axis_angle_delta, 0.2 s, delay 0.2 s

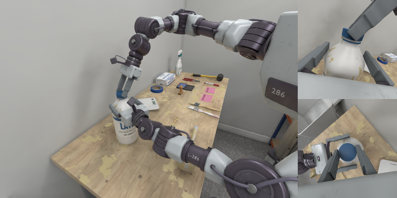R 550 -381 265, 47 18 -87, 35 -94 -1, 46. L 547 -385 216, 36 -93 3, -93 -36 0, 103. Camera 561 192 548, -21 -85 -49, -97 25 -2

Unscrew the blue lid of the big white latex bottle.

right position: -0.1 0.0 -0.1; rotation: -0.01 -0.01 1.00 38.6; gripper: 3.7
left position: 0.1 -0.1 -1.3; rotation: 0.96 0.30 0.00 1.7; gripper: 9.4
